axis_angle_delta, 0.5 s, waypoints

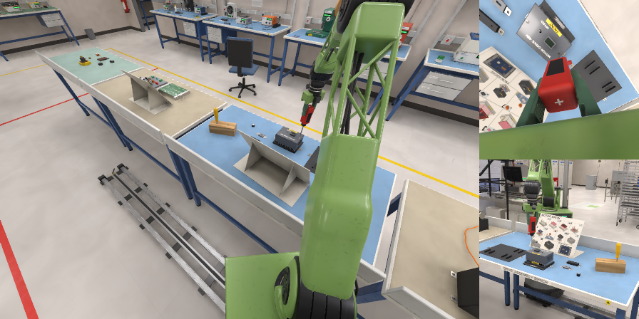R 879 -267 266, 0 0 -100, 29 -96 0, 41. Base. Camera 19 189 852, 67 -5 -74, -8 -100 0

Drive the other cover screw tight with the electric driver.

position: 0.0 0.0 -1.0; gripper: 3.2
base: 0.0 0.0 0.0
